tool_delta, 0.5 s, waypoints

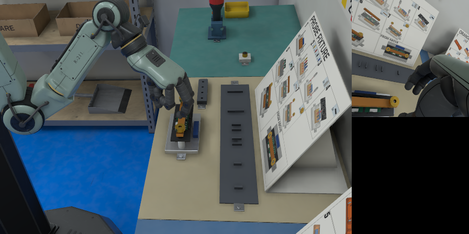R -61 619 827, 1 100 -1, 84 -1 -54, 49, tips 18 23 148, 31 89 150, 8 92 150, -14 49 78. Camera 771, -5 62 78, 100 8 0

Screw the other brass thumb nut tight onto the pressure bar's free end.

R494490468501500475499t501500501i500500500m500498500r500500502
